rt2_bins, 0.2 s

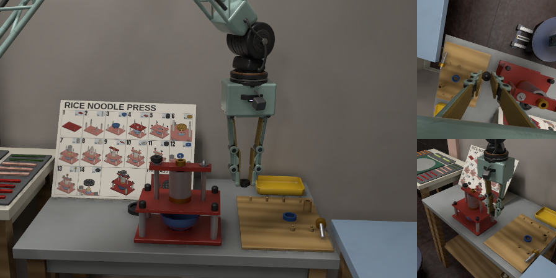R 795 118 932, 1 -1 -100, -96 27 -1, 26. Camera 194 -965 1406, 40 87 -30, 91 -41 3

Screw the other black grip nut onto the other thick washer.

0 119 134 139 128 128 173 231
